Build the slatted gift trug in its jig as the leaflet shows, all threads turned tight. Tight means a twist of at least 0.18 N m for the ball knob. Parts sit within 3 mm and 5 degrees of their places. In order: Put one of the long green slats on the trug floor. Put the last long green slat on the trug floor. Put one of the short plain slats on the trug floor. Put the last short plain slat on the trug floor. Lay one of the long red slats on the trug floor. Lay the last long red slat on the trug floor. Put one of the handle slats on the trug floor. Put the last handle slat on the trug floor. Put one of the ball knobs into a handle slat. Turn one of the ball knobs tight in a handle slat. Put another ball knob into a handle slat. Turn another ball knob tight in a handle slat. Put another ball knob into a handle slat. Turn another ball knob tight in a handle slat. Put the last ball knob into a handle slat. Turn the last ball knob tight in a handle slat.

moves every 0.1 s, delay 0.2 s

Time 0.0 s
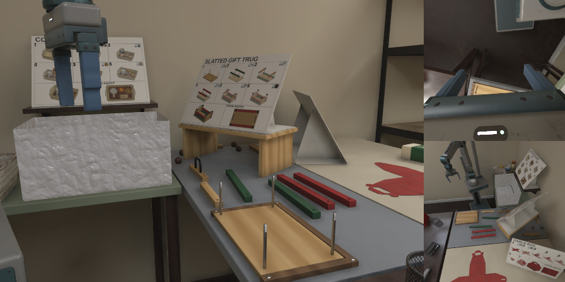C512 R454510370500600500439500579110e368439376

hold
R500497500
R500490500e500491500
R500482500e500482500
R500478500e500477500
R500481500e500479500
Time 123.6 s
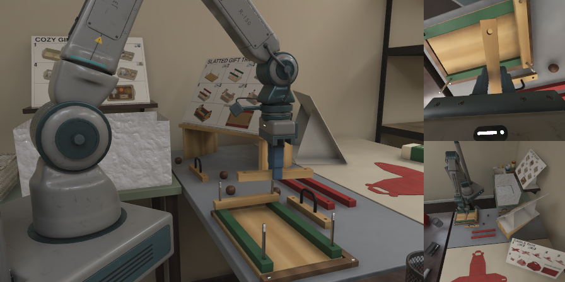C512 R537557425501600500487500599021e476437410

R506500446500494500500
R505500446500494500500
R505500446499495500500
R505501448499495500500
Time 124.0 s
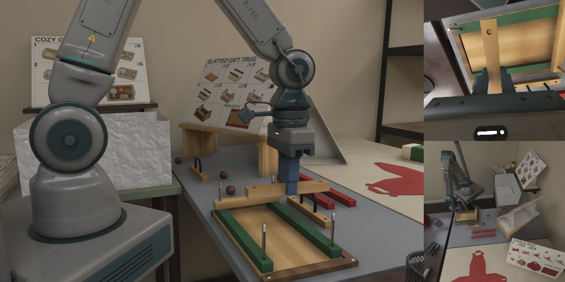C512 R539557403500600501478500597021e477436401

R505501455500496500500
R503500465500497500500
R501500480
hold
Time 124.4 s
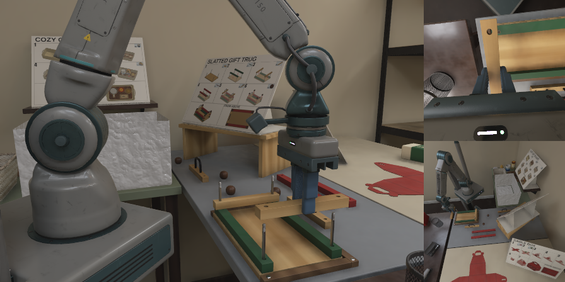C512 R540557383500600501472499596021e479436394

hold
hold
R500501508
R500503517
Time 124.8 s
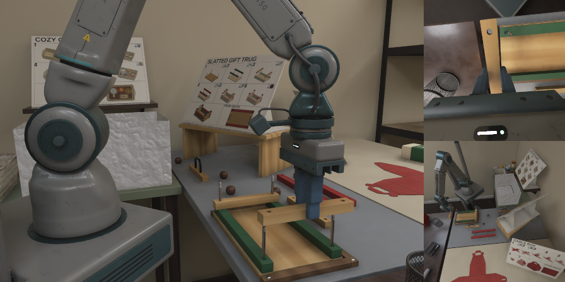C512 R541557380500600500471500596021e480436393

R499504521500501500500
R499504519
R499504512
R500505507
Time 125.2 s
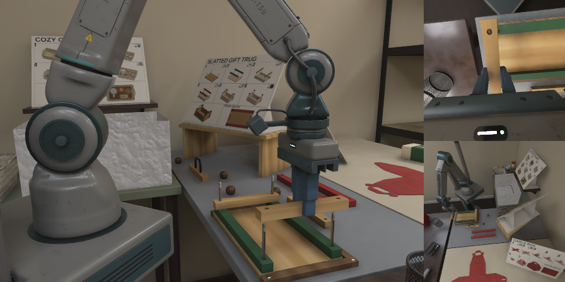C512 R540558386500600500472500596021e480436394

R500505503
R500505501
R500507500
R500508499
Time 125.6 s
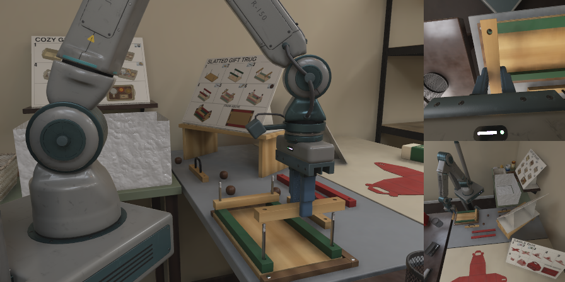C512 R540560388500600500472500596021e481437396

hold
hold
R500500500
hold
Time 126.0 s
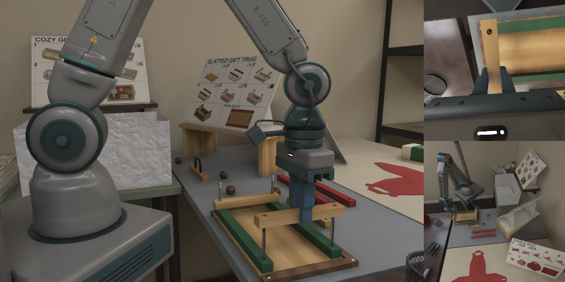C512 R540563388500600500472500596021e483438396

hold
hold
R500502501497500501500
R500504501495500502500
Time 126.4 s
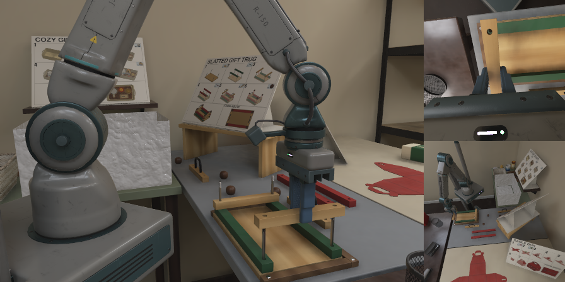C512 R540563388500600500472500596021e484438396

R501507502
R500508501
R500506499502500500500
R500504499503500501500
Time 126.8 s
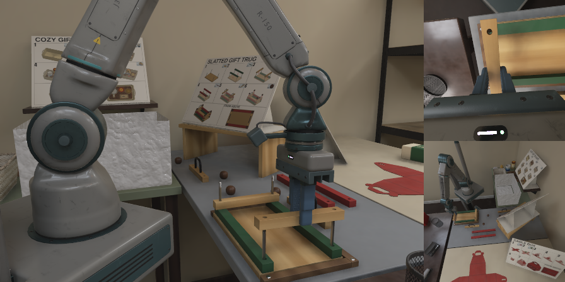C512 R541565389498600496471504596021e485439398

R500501499503500501500
hold
hold
hold
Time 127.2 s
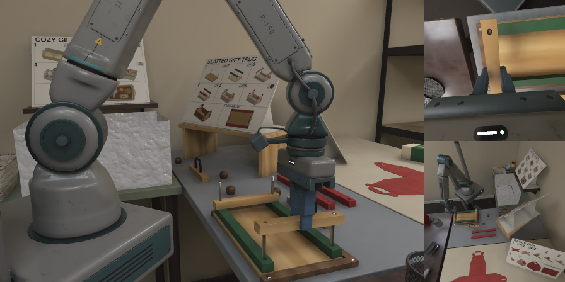C512 R541566388497600499471500596021e487440397

R499510500500500499500
R499520500501500497500
R500525500
R500523499
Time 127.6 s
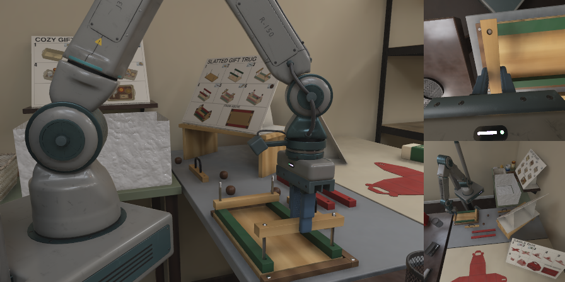C512 R540569388498600499471500596021e488440397

R500518500
R500511500
R500505500
hold
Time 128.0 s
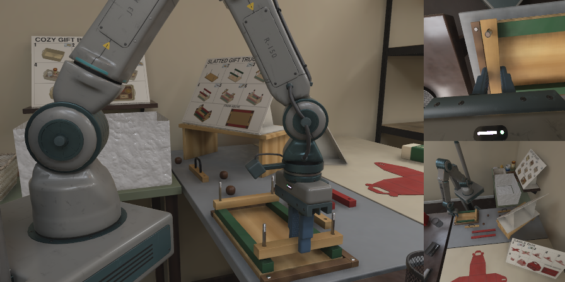C512 R540578388500600500472500596021e494444396

hold
hold
R500500500500500500519
hold
hold
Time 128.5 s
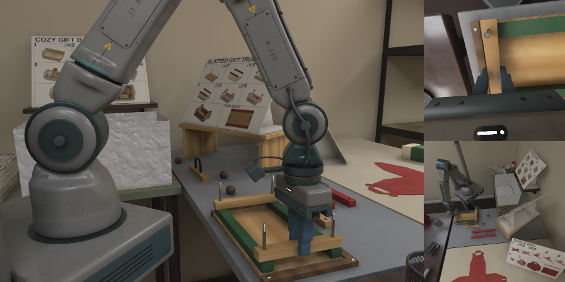C512 R540578388500600500471500596021e495445396

hold
R500491500500499500500
R500475501500497500500
R501464510500493500500
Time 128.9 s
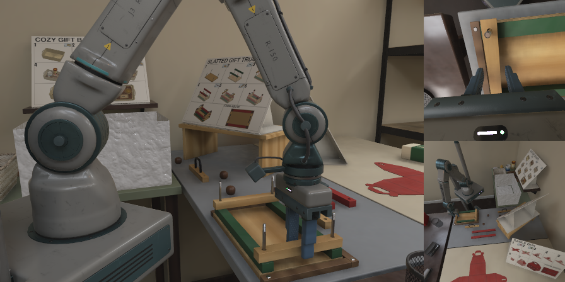C512 R540578388500600500471500596040e495445396

R504463524500488500500
R507472538500483500506
R509485547500480500500
R510497552500478501500
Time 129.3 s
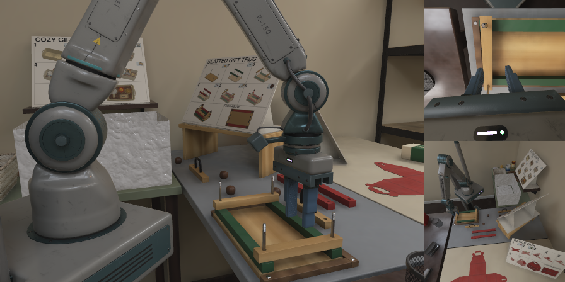C512 R542564395500600500460500591044e486439397

R512503553500477500500
R513505553500475500500
R515504552500474500500
R517504552500474500500
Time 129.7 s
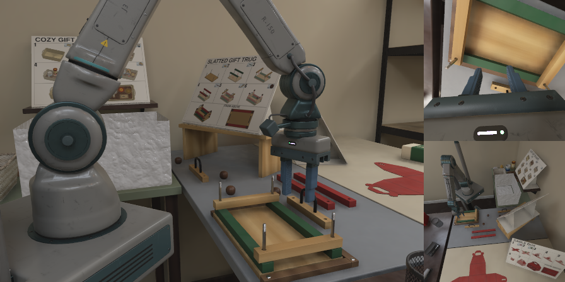C512 R546563416500600500433500574046e486440404

R521505551500473500500
R523505549500473500500
R526505547500473500500
R529505545501474500500
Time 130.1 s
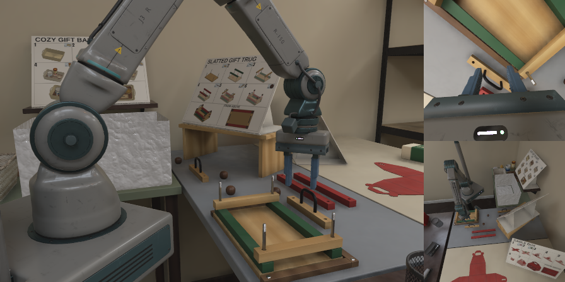C512 R554565437500600499410500543046e493446411

R532505544501475500500
R535504541500476500500
R536505540500477499500
R536507538500479499500
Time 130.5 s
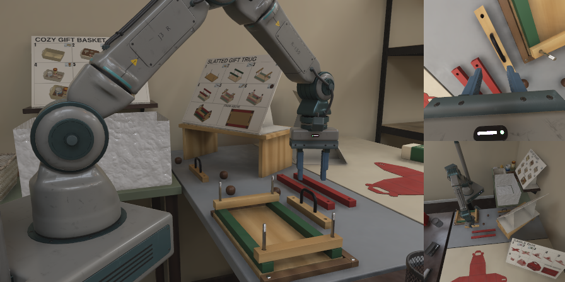C512 R566567455499600500400499507046e503456418

R534509536501481500500
R529514530501484500500
R522519522500488499500
R513517513500492499500
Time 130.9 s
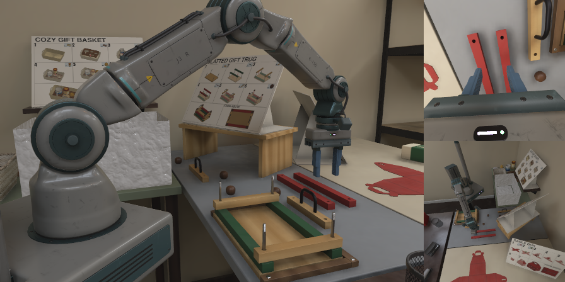C512 R581569471499600500403499478046e514472425

R505509506
hold
hold
R501512500
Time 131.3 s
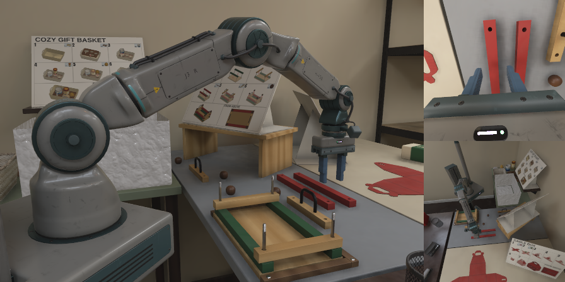C512 R586575475500600500405500468046e519484429

R502525501
R502529501
R501522501
R500512500
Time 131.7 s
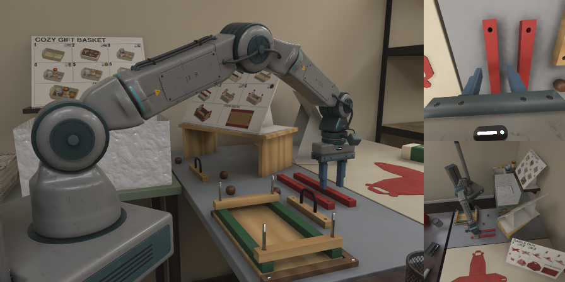C512 R586581475500600500405500469046e520486430

hold
hold
R499500500500500500460
R500500500500500500460
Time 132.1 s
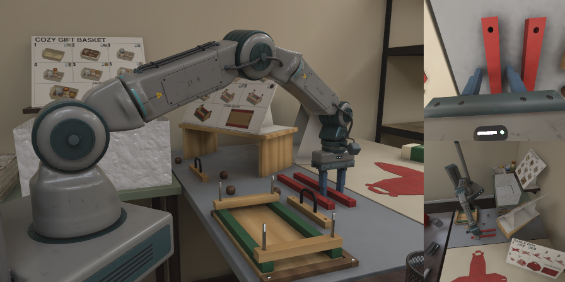C512 R587586475500600500405500469046e521490431

R500500500500500500463
hold
hold
hold
R499484498
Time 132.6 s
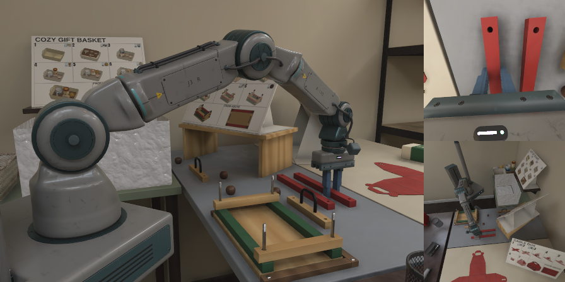C512 R587586475500600500405500469021e521490431

R498469495
R493462482
R487468468500501500500
R484475457
